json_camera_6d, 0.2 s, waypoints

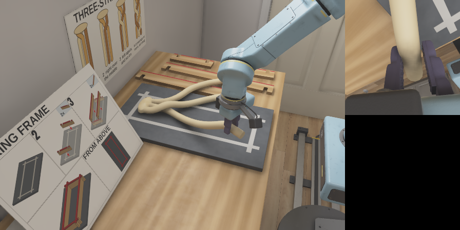R 157 38 872, 1 79 62, 73 -43 54, 23. Base. Camera 687, 0 -79 -62
{"arm": {"position": [0.157, 0.038, 0.872], "rotation": [-0.685, -0.448, 0.574, 0.728, -0.427, 0.535], "gripper": 0.023}, "base": [0.000, 0.000, 0.000]}

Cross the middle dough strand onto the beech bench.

{"arm": {"position": [0.107, 0.056, 0.844], "rotation": [-0.527, -0.522, 0.670, 0.850, -0.330, 0.411], "gripper": 0.021}, "base": [0.000, 0.000, 0.000]}
